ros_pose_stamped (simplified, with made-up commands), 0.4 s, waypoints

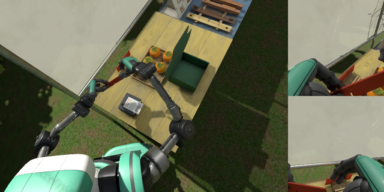R 550 -211 1099, 7 44 -90, 96 21 17, 31, tips 15 24 125, 24 70 126, 7 70 126, -10 40 66, -22 39 59. L 525 -97 1040, 30 -62 -72, -95 -29 -15, 0, tips 15 -38 124, 24 -51 125, 7 -51 125, -10 -42 56, -22 -42 51. Base. Camera 132 -318 1809, 34 3 -94, -17 -98 -10
right_pose: {position: {x: 0.5496, y: -0.2108, z: 1.0986}, orientation: {x: -0.597, y: -0.769, z: -0.199, w: 0.112}}
right_gripper: {position: 0.0314}
right_thumb: {thumb_x: 0.0151, thumb_y: 0.0237, thumb_z: 0.1248}
right_index: {index_x: 0.0237, index_y: 0.0700, index_z: 0.1257}
right_middle: {middle_x: 0.0068, middle_y: 0.0703, middle_z: 0.1258}
right_ring: {ring_x: -0.0099, ring_y: 0.0402, ring_z: 0.0659}
right_little: {little_x: -0.0216, little_y: 0.0392, little_z: 0.0593}
left_pose: {position: {x: 0.5255, y: -0.0966, z: 1.0404}, orientation: {x: 0.730, y: -0.574, z: 0.335, w: 0.160}}
left_gripper: {position: 0.0000}
left_thumb: {thumb_x: 0.0155, thumb_y: -0.0383, thumb_z: 0.1240}
left_index: {index_x: 0.0244, index_y: -0.0507, index_z: 0.1253}
left_middle: {middle_x: 0.0068, middle_y: -0.0514, middle_z: 0.1252}
left_ring: {ring_x: -0.0103, ring_y: -0.0420, ring_z: 0.0559}
left_little: {little_x: -0.0219, little_y: -0.0419, little_z: 0.0508}
base: {forward: 0.0000, left: 0.0000, turn_left: 0.000}

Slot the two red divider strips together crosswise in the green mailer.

right_pose: {position: {x: 0.6476, y: -0.1853, z: 1.0208}, orientation: {x: -0.494, y: -0.863, z: -0.086, w: -0.055}}
right_gripper: {position: 0.0396}
right_thumb: {thumb_x: 0.0151, thumb_y: 0.0193, thumb_z: 0.1247}
right_index: {index_x: 0.0236, index_y: 0.0738, index_z: 0.1257}
right_middle: {middle_x: 0.0068, middle_y: 0.0742, middle_z: 0.1258}
right_ring: {ring_x: -0.0100, ring_y: 0.0399, ring_z: 0.0651}
right_little: {little_x: -0.0214, little_y: 0.0390, little_z: 0.0594}
left_pose: {position: {x: 0.4847, y: -0.0172, z: 1.0780}, orientation: {x: 0.718, y: -0.662, z: 0.186, w: 0.109}}
left_thumb: {thumb_x: 0.0174, thumb_y: -0.0553, thumb_z: 0.1172}
left_index: {index_x: 0.0215, index_y: -0.0416, index_z: 0.1215}
left_middle: {middle_x: 0.0056, middle_y: -0.0430, middle_z: 0.1209}
left_ring: {ring_x: -0.0105, ring_y: -0.0423, ring_z: 0.0558}
left_little: {little_x: -0.0212, little_y: -0.0411, little_z: 0.0514}
base: {forward: -0.0002, left: 0.0000, turn_left: 0.000}
